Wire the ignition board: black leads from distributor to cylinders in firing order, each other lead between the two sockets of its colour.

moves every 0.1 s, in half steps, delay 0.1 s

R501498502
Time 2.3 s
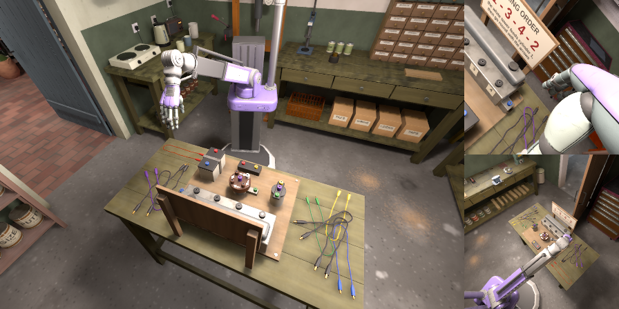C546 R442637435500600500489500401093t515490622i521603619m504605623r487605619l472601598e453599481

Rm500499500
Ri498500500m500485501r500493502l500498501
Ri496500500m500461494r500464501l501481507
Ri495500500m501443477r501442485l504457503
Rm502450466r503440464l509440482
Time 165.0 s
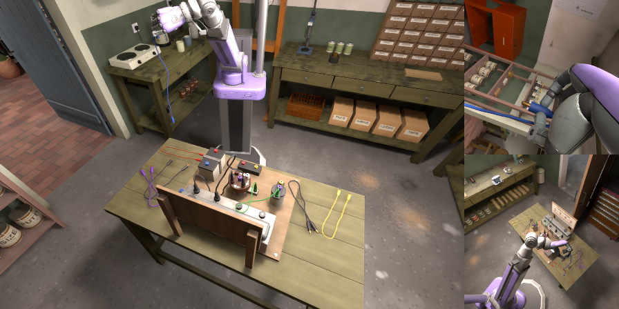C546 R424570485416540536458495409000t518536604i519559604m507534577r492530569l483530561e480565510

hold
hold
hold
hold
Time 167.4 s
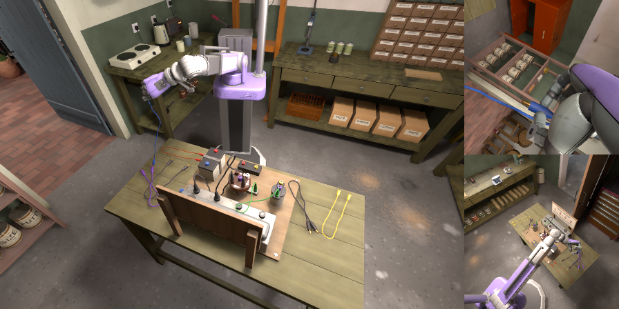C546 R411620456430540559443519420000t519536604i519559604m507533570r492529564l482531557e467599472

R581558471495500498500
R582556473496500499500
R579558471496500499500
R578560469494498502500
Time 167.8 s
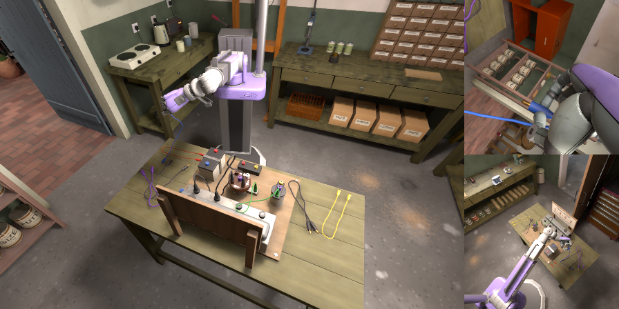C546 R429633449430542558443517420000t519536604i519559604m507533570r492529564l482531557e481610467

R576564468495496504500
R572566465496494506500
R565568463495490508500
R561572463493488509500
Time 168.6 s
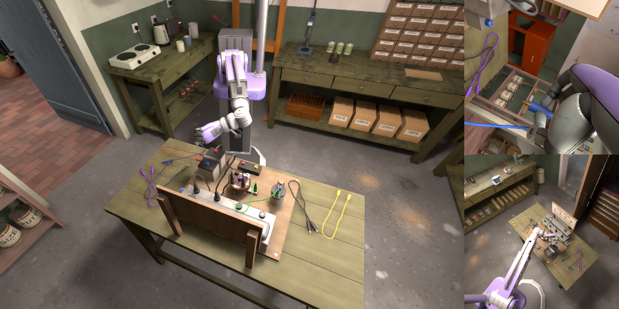C546 R458664433419537545453504412000t519536604i519559604m507533570r492529564l482531557e509641460

R522566484495490504500
R497550499
R491526505497498499500
Rt499504498i501494497r499499498l501500500
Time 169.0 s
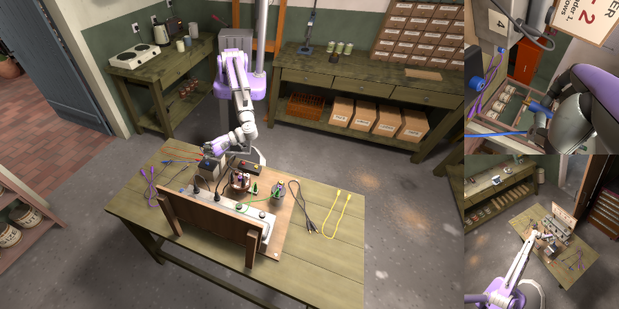C546 R464679428414535538459499409000t519536604i519559604m507533570r492529564l482531557e514655460

R497498503t499502499i501496498r499500499
Rt499501499i500497498m500500503r499500500l501500502
Rm500500504r500500502l501500504
Rm500501504r500500503l501500504
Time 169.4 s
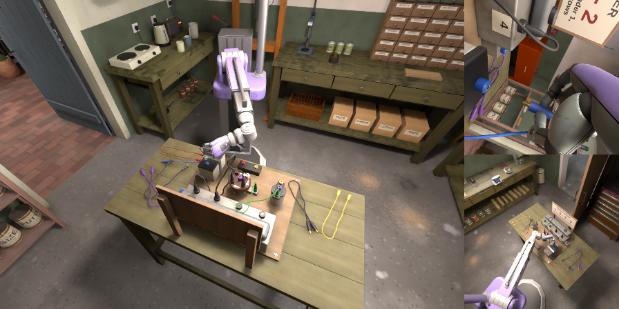C546 R463680428414536537459498409000t519536604i519559604m507533571r492529564l482531557e513656460

Ri501496498m500501503
hold
hold
R497520503501500497500
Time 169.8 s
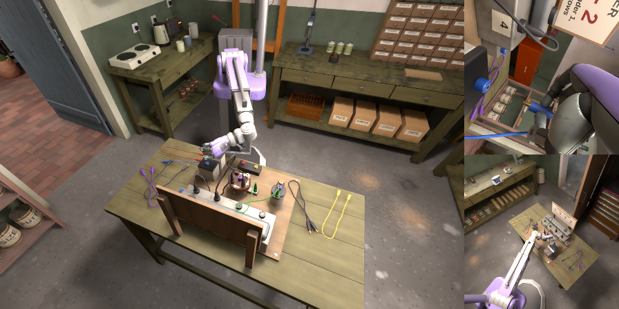C546 R463680428414536537459498409000t518536604i519560604m507533575r492529568l483531560e513656460

R497542503503500497500
R498552501505500496500
R498548501
R499534503
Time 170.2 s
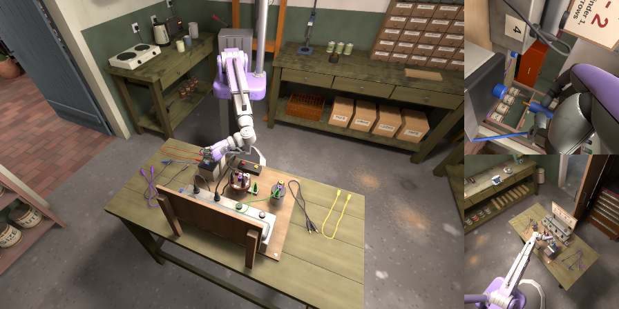C546 R463687428415536538460501409000t518536604i519560604m507533575r492529568l483531560e513661460

R499518503
R499510503
R499506503
Rm500500501r499500500l501500502
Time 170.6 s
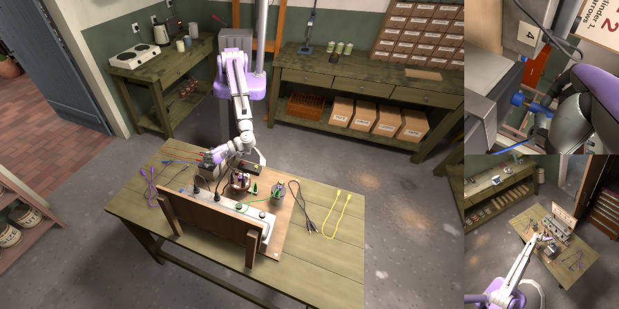C546 R463693428415536538459501409000t518536604i519560604m507533575r492529568l483531560e513666460

R498502501
Rt501502499i501495497m500500499r500500498l501500500
Rt501503499i501494497m500499497r500500497l501501498
R497500503t500505497i501492495
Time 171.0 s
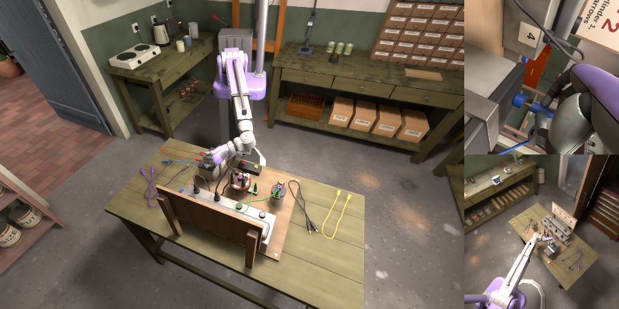C546 R463693428415537538459501409000t518536603i519559604m507533576r492529568l482530561e513666459

R497502503t501510494i502488492r500500497l501500500
R497506503t502515491i504484489m500500499r500500497l501500500
R497510503m500500498l501500499
R497512503t502516490m500500498
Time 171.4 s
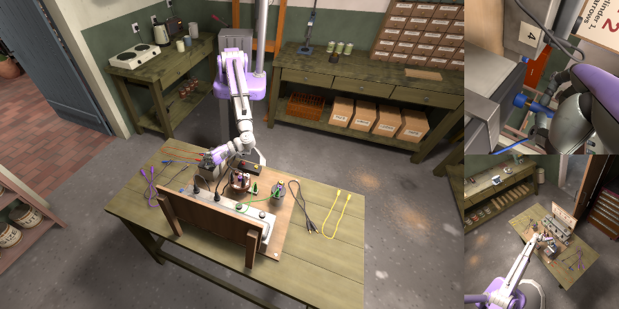C546 R463694428415537538459501409000t518536604i522558603m507532573r492529566l483531559e513666460

R497514503i503486492m500500498r500500498l501500499
R497516503
R497518503502500499500
R495518504
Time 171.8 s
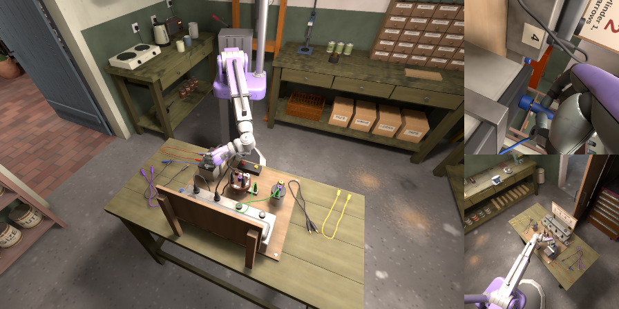C546 R463696428415537538460501409000t517537604i519557602m507533571r492529564l483531557e513668460

hold
R493514505
hold
hold
R495504504
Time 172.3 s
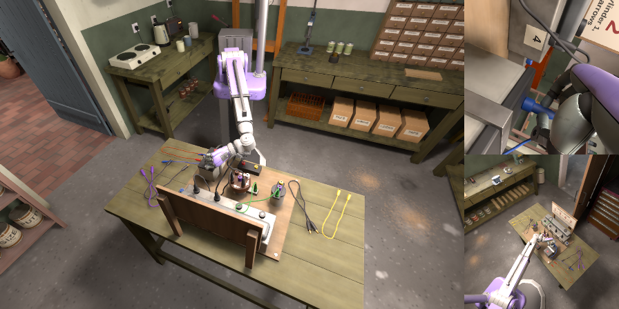C546 R463697428415537538460501409000t515537604i519557603m507533571r492529564l483531557e513669459

R495494504t503512493i502489493m500500499
R495494504t501504498i501496498m500500499
Rt499500500i499500500m500500501r500500501l499500500
Rt498499499i499501500m500500501r500500501l500500501
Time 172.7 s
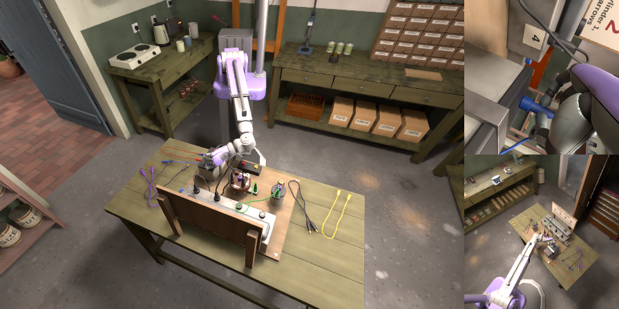C546 R463696428415537538459502409000t517537604i520558603m507533570r492529564l483531557e513668460

Ri499500500r500500499l501500500
Rt499499499i499500500r500500499l501500500
Rt499497500i499502500
Rt499493500i499507502m500501503r500500503l500500503
Rt501492500i499508502m500499507r499501506l500500505
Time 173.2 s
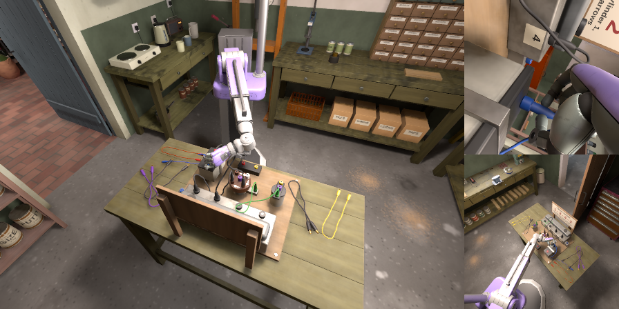C546 R463696428415537538459502409000t515533604i519561603m507533571r493529564l483531557e513668460

Rt502496500m499502510l500500507
R503496501i500502501m499503509l500501508
R517488494t501497500i499503500m499503508r500501503l500501505
R528476488499500498500t500494501i499506500r500501503l500502504
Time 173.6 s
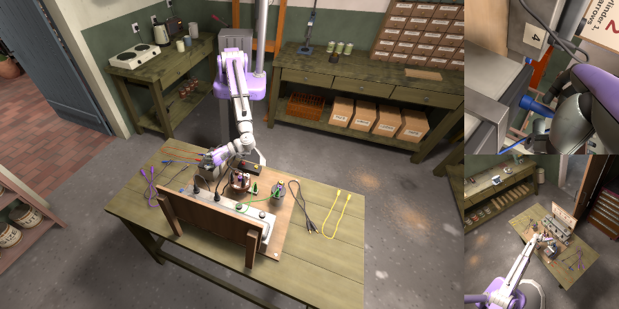C546 R464695428415537538459502409009t517528604i518568605m506535582r492530571l482531565e513668460

R511450496495498491500t500494501i499507500m500501503r499501503l500502504
R484430508491494482500m500501502r499501503l500501502
R449428523490490474500l500501502
R424444530492488471500r500500502
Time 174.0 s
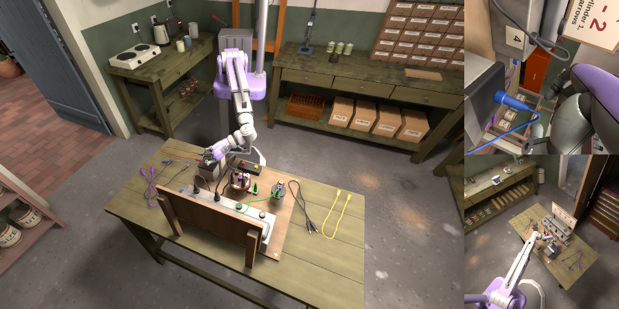C546 R464684428418546534462502407019t517521605i517575605m506536586r491532576l481532568e513657461

R408470533494488470500
R402496535494486472500l501500501
R403516537495486474500r500500501
R406530540494488477500
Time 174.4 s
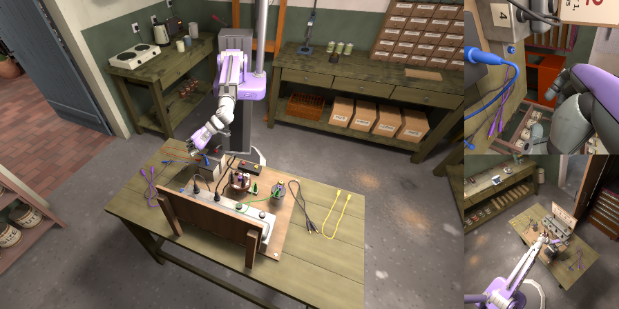C546 R445681434427564524472505404020t517521605i517575605m506536587r491532577l481533570e492644473

R413538542493492481500l501500501
R416546545495494485500t500502499i500498500
R420552544493496488500t500505499i500495500
R425554544493496488500
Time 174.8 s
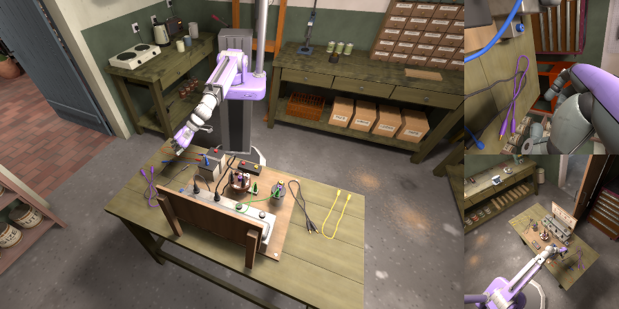C546 R426690443436575517479504402018t517522604i517574605m506536587r491532578l482532570e471647485

R425556544494498489500t500504500i500495500
R424558542495498491500i500495500
R427560539496498495500t500502500
R429564539497498497500t500502500i500498500
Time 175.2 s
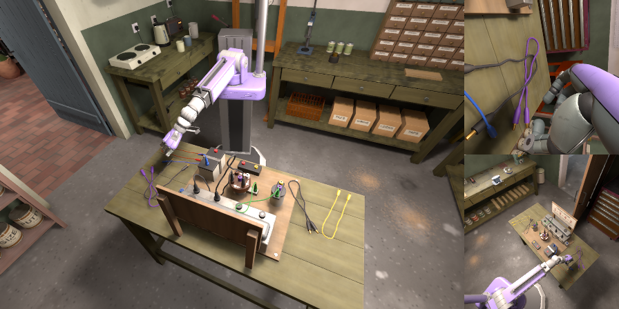C546 R410703452441580513481502402010t517527604i517568605m506536587r491532579l482532570e455655494

R434566535497498497500t500500499i500498499
R441566530t500504498i501493497m500499497r500499496l501499498
R464558519t500501500i500499500m500500501r500500499l500500501
R488548509m500500501l500500501
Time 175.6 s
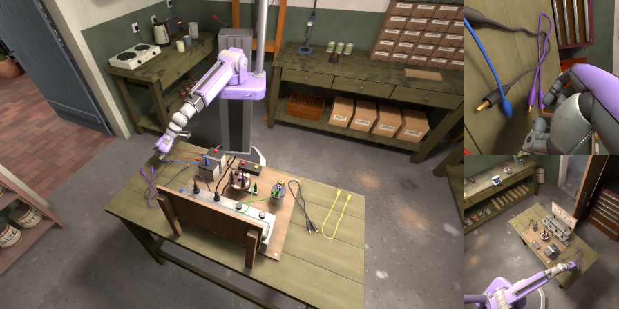C546 R396718459443581511482500402005t517530603i518563604m506536585r491531577l482532569e442667501

R499528503r500500501
hold
Ri500501500
R500498500499500498500
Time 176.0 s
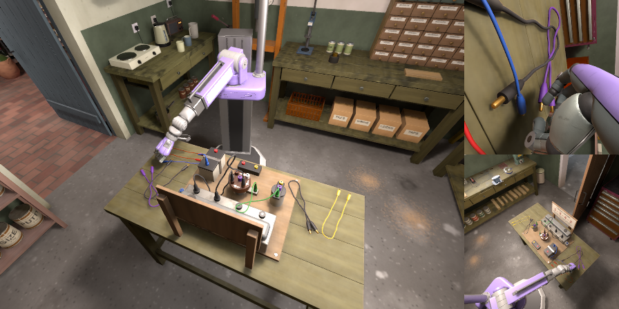C546 R396723459442581511482500402007t517529604i518566605m506536587r491531578l482532570e440673501

hold
hold
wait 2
R502498499
hold
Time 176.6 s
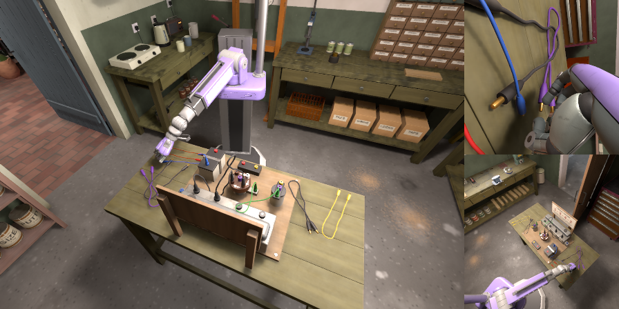C546 R396723459443582510482500402007t517529604i518566605m506536587r491531578l482532570e440673501

hold
hold
R506516498501502502500
R509532497501502504500
R508540497501502504500
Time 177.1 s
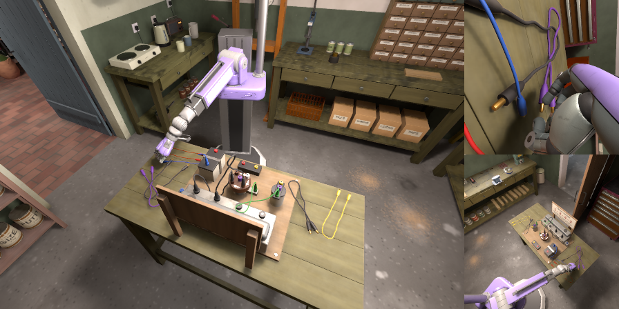C546 R396724459443581511481500402007t517529604i518566605m506536587r491531578l482532570e441674501

R504536501
R503522501498502501500
hold
R501500502500500500500
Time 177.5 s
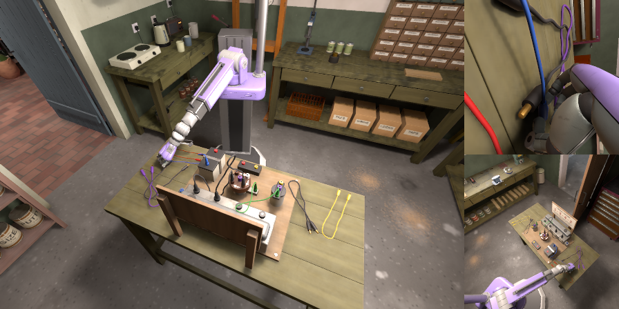C546 R397732458441580512480500402007t517529604i518566605m506536587r491531578l482532570e442680500

Rt500502500i500498500
Rt500505500i500495499
hold
Ri501495499
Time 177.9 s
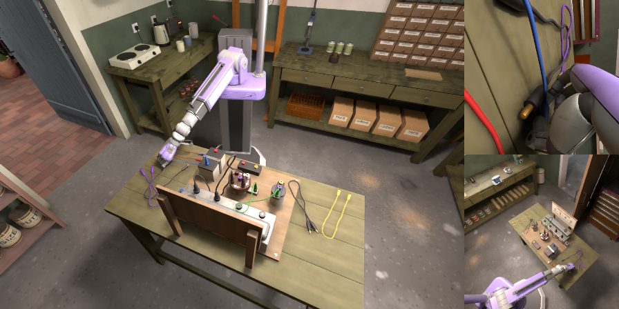C546 R397732458441580512480500402002t517532604i518563605m506536587r491531578l482532570e442680500

Ri501495499
Rt501502500i501495499
Rt501499499i500499499
Rt500502498i500498498m500500498r500499497l501500498
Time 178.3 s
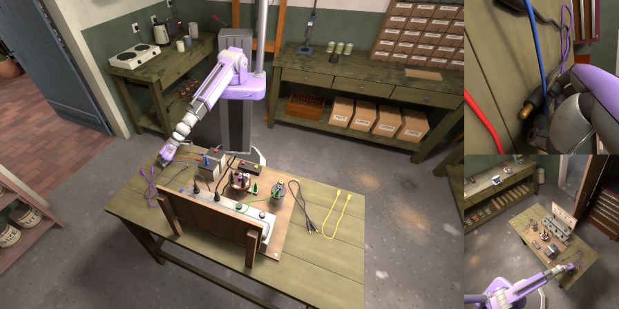C546 R397732458441580512480500402000t517534604i519559604m506536587r491531578l482532570e442680500

Rt500504497i500496497m500498496r500499496l502499496
Rt500505498i501496498m500498496r500499496
R500496500t500506498i501494497m500498496r500499496l502499496
R500484500i501493497m500498496r500499496l502499496
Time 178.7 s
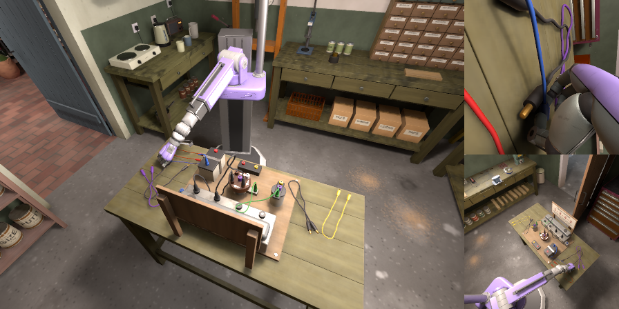C546 R397732458441580512480500402000t518535603i519559603m506534583r492530575l483531567e442680500

R500470500m500499496r500499496l501499496
R500462500m500499496r500499496l501499496
R501464502m500499496r500499496
R501478502m500499496r500499496l501500498
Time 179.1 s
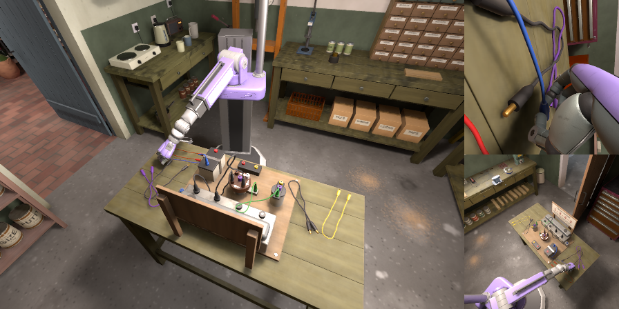C546 R398726458441580512480500402000t517536604i519559604m506533578r492529571l484529561e443676500

Rm500499496r500499496
R500498500m500499496r500499496l500501499
hold
R500496500m500500497r500500497l500501499
R498480494499502496500
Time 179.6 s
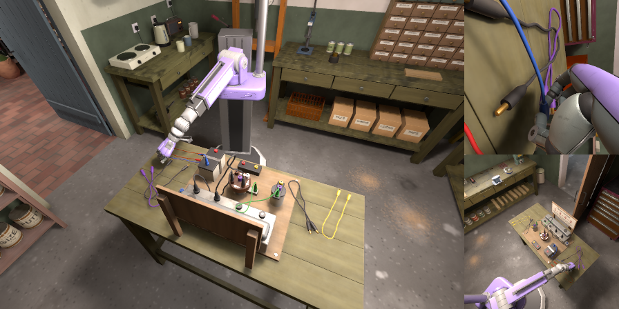C546 R398724458441580512480500402000t517536604i519559604m507531573r492528567l483530558e443674500

R496462484497504492500
R491450463494508483500m500501498r500501498l500501499
R488448443490512474500
R486446431488512468500
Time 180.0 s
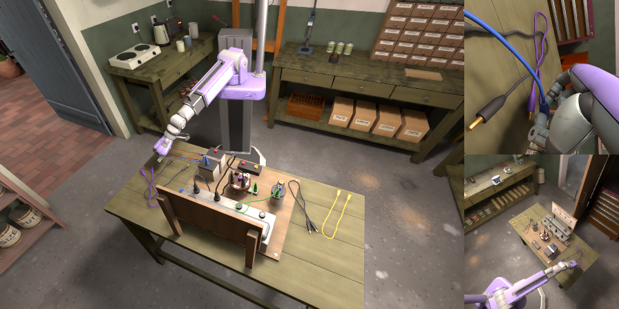C546 R397716452450586512476499403000t517536604i519559604m507532570r492528565l483531557e440667496

R488446426490506467500
R494448424495498468500
R501448425497490467500
R515448435497486467500
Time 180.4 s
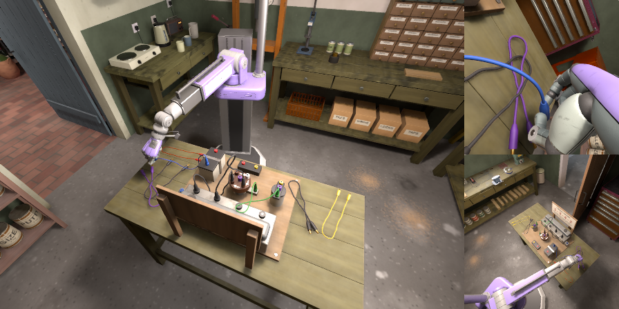C546 R396705436473596508473501404000t517536604i519559604m507532569r492529564l483531556e429655482

R525450446498486467500
R529454456498490467500
R529456464500494464500
R533462467499498462500
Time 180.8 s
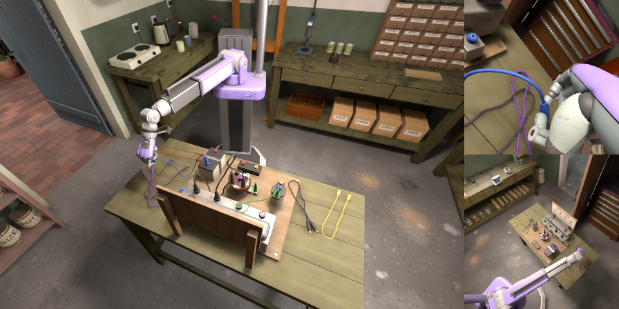C546 R402695424497600506482505402000t517536604i519559604m507532569r492529564l483531556e420643470

R537470467496500461500
R544482463495502462500
R548492461495504463500
R553504459493504464500
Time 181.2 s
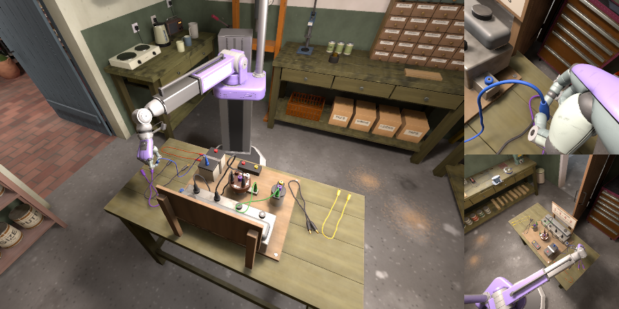C546 R411689415524597504484508402000t517536604i519559604m507532569r492529564l483531556e415639463

R558514455489506464500
R562524454489508464500
R564530453490510465500
R563536456490512465500
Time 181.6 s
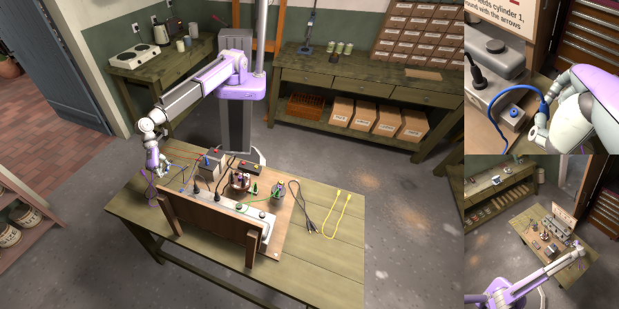C546 R425692405549587496481506402000t517536604i519559604m507532569r492529564l483531556e416646457

R560538459491512469500
R545542473495508481500
R528544488498502490500
R512526498499500496500
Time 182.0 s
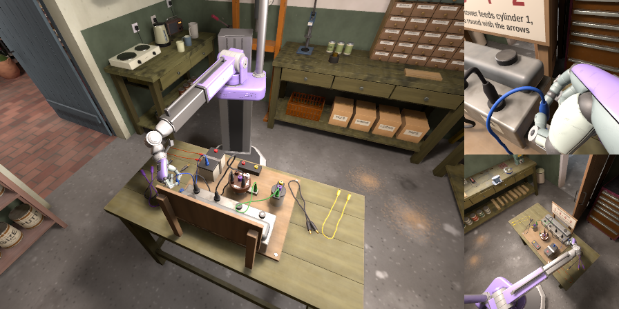C546 R437701397564576488476505403000t517536604i519559604m507532569r492529564l483531556e421659452

hold
R501498504
hold
hold
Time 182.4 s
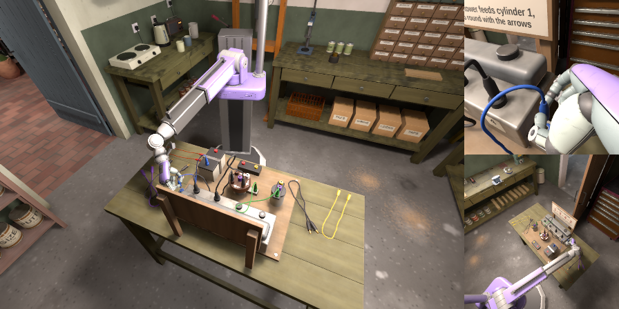C546 R438703396565575488476505403000t517536604i519559604m507532569r492529564l483531556e422663452

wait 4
R499506503503500503500
R499516503504500505500
R500518500503500503500
R501518502
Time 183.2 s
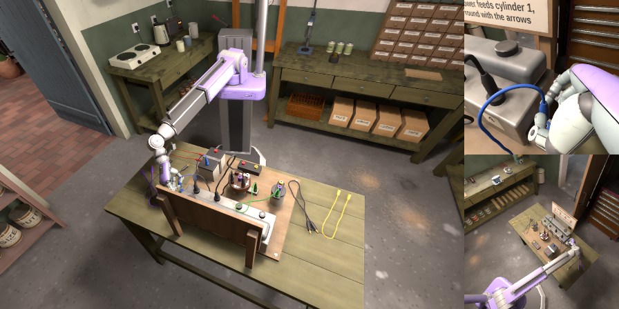C546 R438705397563577489476506403000t517536604i519559604m507532569r492529564l483531556e422663451

R501516502501500502500
R501512502
R501508502
R499506503
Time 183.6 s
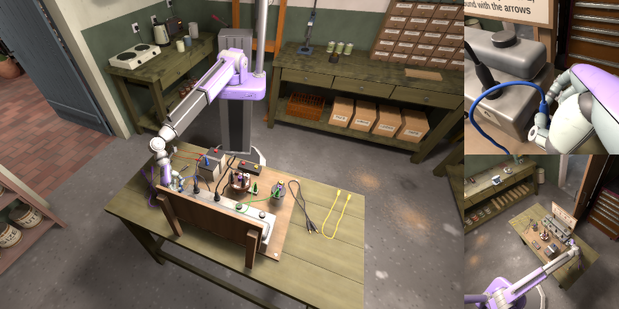C546 R438709396562577490476507403000t517536604i519559604m507532569r492529564l483531556e423666451

R499504503
hold
hold
R501504502t501509495i502489494m500500502l501500502
R501508502t502515491i504485490
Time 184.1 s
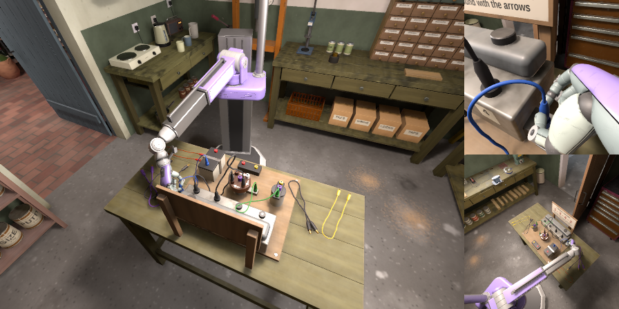C546 R438710397562578490476507403000t518536604i519559604m507532569r492529564l483531556e423667451

R501512502i504484490m500500501r500500499l501500501
R501512502t502516490i504484489
R501514502t501516491i503485490m500500499r499500498
R500518500
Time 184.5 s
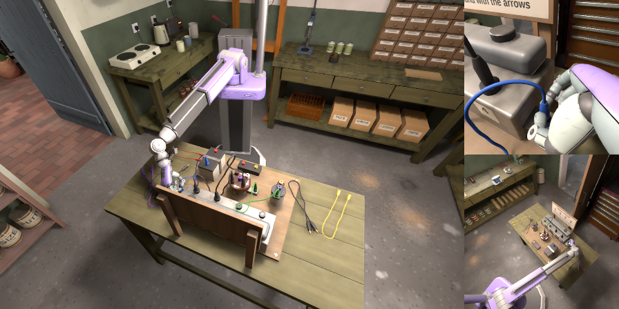C546 R438711397562577490476507403000t518536603i519557603m507532571r492529565l483531557e423668451

R500520500
R501518502
R499518503
hold
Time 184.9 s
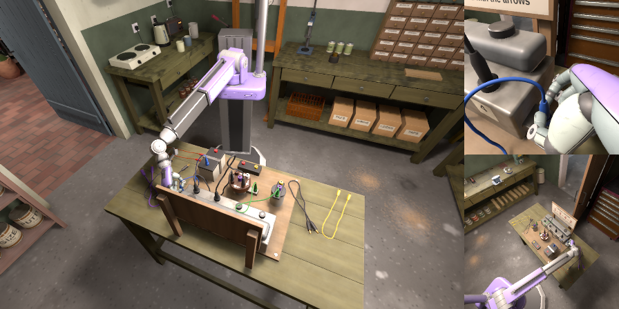C546 R438713397562578490476507403000t519537603i520558603m507532570r492529565l483531557e423670451

hold
R501504502
R501496502t500512494i501488493
R501496502t500504498i500496498r500500499l501500500
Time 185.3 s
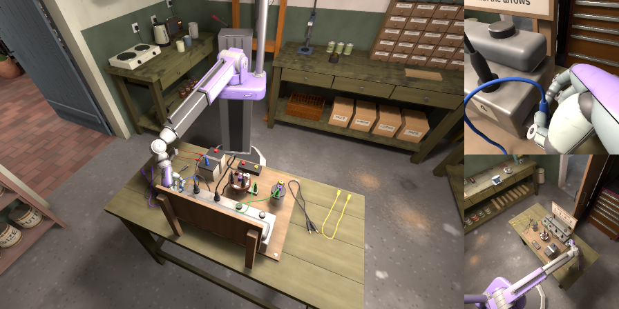C546 R438712397562578490476507403000t519537603i520558603m507532570r492529565l483531557e423669451

R499496503t501500499i500500499r500500501l501500500
Rt501499500i499500499r499500500l500500501
R500498500t501499499i500500499r500500499l500500501
Rt500498499r500500499
Rt500497499i500502500
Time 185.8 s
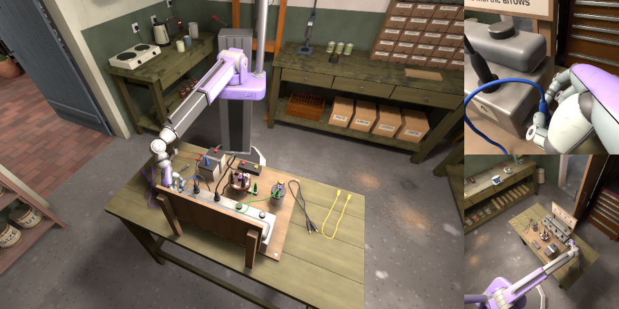C546 R438712397562578490476507403000t519535603i520560603m507532570r492529565l483531557e423669451

Rt500493501i499506501m500501505r500500503l500500504
Rt499493502i498507502m500502509r500501505
Rt498497501i498504501m500502509r500501505l500501509
R497496503i499502501m500503509l500500505
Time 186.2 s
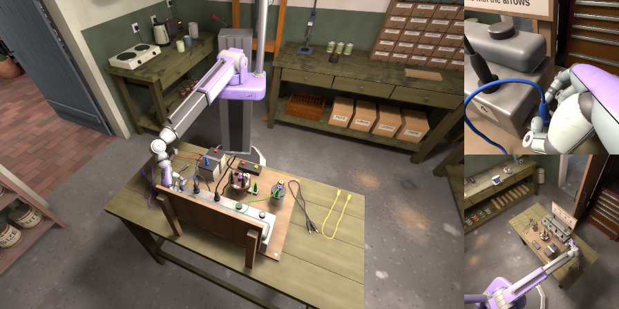C546 R438712397562578490476507403007t519528604i519566605m507534577r492529569l483531560e423669451

R479486508t499497499i499504500m500502507r500501503l500500506
R460478512501500502500t499493501i499507500m500501503r499501503l500501506
R447478524508504510500t499493501i499507500m500501502r499501503
R440482534514506521500m500501502r499501503l500501502
